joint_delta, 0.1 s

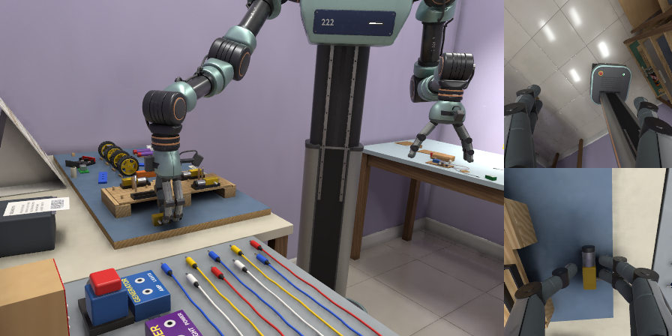R joints 37 18 38 15 -77 -52, 568 -420 42, 0 0 -100, 79 61 0, 30, tips 0 -24 145, 12 23 147, -12 23 147. L joints -28 8 137 8 -108 96, 257 253 147, 0 0 -100, 0 -100 0, 126, tips 0 75 145, 12 -74 147, -12 -74 147. Torso joints 934. Base. Camera 1361 -149 379, -96 -10 -27, -12 99 4

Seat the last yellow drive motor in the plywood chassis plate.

R500500501500499500492t500505500i500495500m500495500 B500500500
